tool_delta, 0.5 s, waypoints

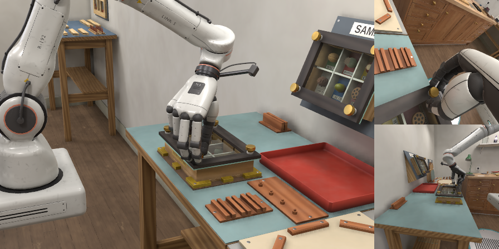R 35 464 1103, 0 100 2, -48 1 -88, 31, tips 21 40 177, 34 93 178, 9 93 178, -14 57 90, -31 56 79. Base. Camera 555, 0 33 94, 100 -1 0

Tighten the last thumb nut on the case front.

R498502499498500380501t500499500i500500500m500500500r500499504l501500505 B500500500
